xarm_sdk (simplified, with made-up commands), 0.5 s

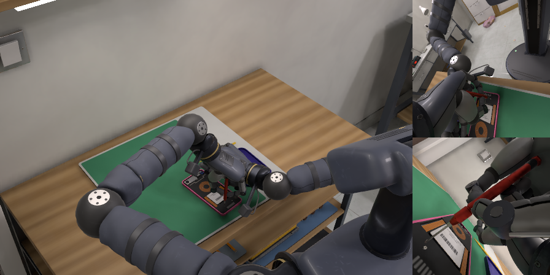R 608 68 836, 73 24 -64, 46 51 73, 0, tips 35 65 102, 20 42 63, 5 40 64, -10 38 59, -22 37 55. L 470 73 855, 5 4 -100, 50 87 6, 0, tips 18 -34 107, 21 -53 108, 6 -45 62, -10 -43 56, -22 -42 51. Base. Camera -283 470 1796, 69 -31 -66, -39 -92 2
right.set_servo_cartesian([608.1, 68.2, 836.1, 131.2, 15.3, 121.3])
right.set_gripper_position(0)
right.move_thumb(34.6, 65.0, 102.2)
right.move_index(20.1, 42.3, 63.3)
right.move_middle(5.4, 40.3, 64.3)
right.move_ring(-9.7, 38.0, 58.8)
right.move_little(-22.0, 37.3, 54.5)
left.set_servo_cartesian([469.9, 73.3, 855.2, 176.7, 1.3, 150.1])
left.set_gripper_position(2)
left.move_thumb(17.9, -33.9, 106.7)
left.move_index(20.8, -53.4, 108.1)
left.move_middle(6.3, -44.9, 62.5)
left.move_ring(-9.8, -43.0, 56.3)
left.move_little(-21.6, -41.5, 50.8)
base.move(0.0, 0.0, 0.0)

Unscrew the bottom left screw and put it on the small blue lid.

right.set_servo_cartesian([608.3, 68.1, 836.0, 131.3, 15.3, 121.3])
right.move_thumb(34.5, 65.2, 102.2)
right.move_index(20.2, 41.8, 64.0)
right.move_middle(5.4, 40.0, 64.2)
right.move_ring(-9.7, 38.0, 58.7)
right.move_little(-21.7, 37.4, 54.7)
left.set_servo_cartesian([470.6, 73.3, 853.6, 176.8, 1.3, 151.6])
left.set_gripper_position(0)
left.move_thumb(18.0, -39.0, 103.6)
left.move_index(20.3, -47.3, 104.2)
left.move_middle(6.6, -45.0, 62.8)
left.move_ring(-9.9, -43.0, 56.6)
left.move_little(-21.7, -41.6, 51.7)
